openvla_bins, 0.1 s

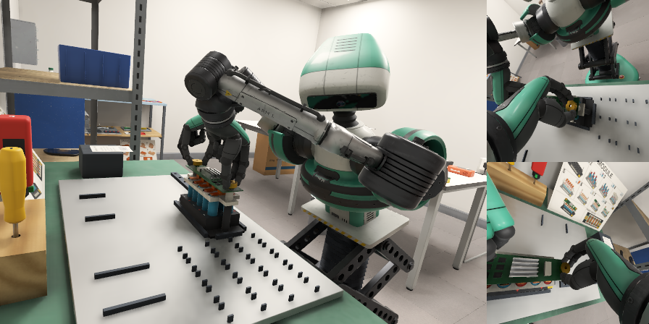R -112 -5 753, -12 97 23, -99 -10 -12, 17, tips 13 30 124, 24 63 126, 6 62 125, -10 42 56, -22 41 51. L -26 36 619, -14 96 25, -39 18 -90, 18, tips 15 -30 124, 24 -64 125, 6 -62 125, -10 -42 56, -22 -41 51. Base. Camera 313, 13 -96 -24

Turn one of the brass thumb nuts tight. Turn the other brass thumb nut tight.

128 128 128 128 128 128 6 128 128 128 128 128 128 128 128 128 128 128 128 128 128 128 128 128 128 128 128 128 8 128 128 128 128 128 128 128 128 128 128 128 128 128 128 128 128 128 128
